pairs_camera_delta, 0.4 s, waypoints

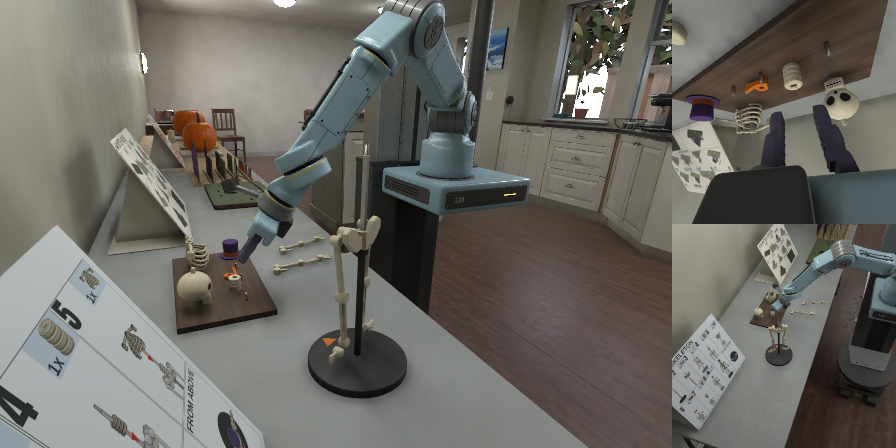R -168 47 720, -57 79 24, 6 33 -94, 29. Camera 363, 2 -95 -31

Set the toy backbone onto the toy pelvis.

position x=-21 y=+51 z=+13 rotation rx=-1.1 ry=-1.3 rz=-1.0
